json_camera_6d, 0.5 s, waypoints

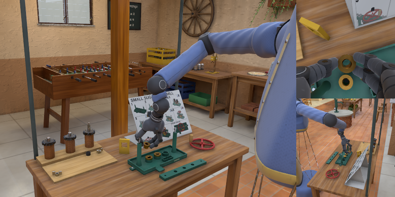R -8 234 1374, -26 77 59, 93 4 35, 28, tips 0 -25 176, 15 25 178, -15 25 178. Base. Camera 685, 3 -96 -27
{"arm": {"position": [-0.008, 0.234, 1.374], "rotation": [-0.245, -0.638, 0.730, 0.935, 0.044, 0.353], "gripper": 0.028, "thumb": [0.000, -0.025, 0.176], "index": [0.015, 0.025, 0.178], "middle": [-0.015, 0.025, 0.178]}, "base": [0.000, 0.000, 0.000]}

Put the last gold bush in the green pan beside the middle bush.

{"arm": {"position": [0.085, 0.250, 1.403], "rotation": [-0.055, -0.519, 0.853, 0.997, 0.010, 0.070], "gripper": 0.013, "thumb": [0.000, -0.014, 0.172], "index": [0.015, 0.015, 0.175], "middle": [-0.015, 0.015, 0.175]}, "base": [0.000, 0.000, 0.001]}
